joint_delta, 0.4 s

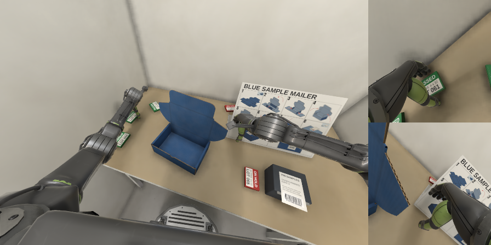R joints 70 57 -82 126 34 -74 75, 476 -193 127, 13 1 -99, 99 1 13, 79, tips 15 0 124, 21 94 125, 4 94 125, -12 94 122, -27 92 108. L joints 50 22 -25 53 -3 -88 76, 620 406 15, 0 -1 -100, -30 -95 1, 79, tips 15 1 125, 21 -94 126, 4 -93 125, -13 -94 122, -28 -95 107. Torso joints 417. Base. Head 7 49. Camera 101 9 583, 65 8 -75, 12 -99 0

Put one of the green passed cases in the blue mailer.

R500500500499500500500501t500500500i500500500m500500500r500500500l499503499 L499499500498499502501488t500489500i500510500m500512500r500512500l500511502 B500500500
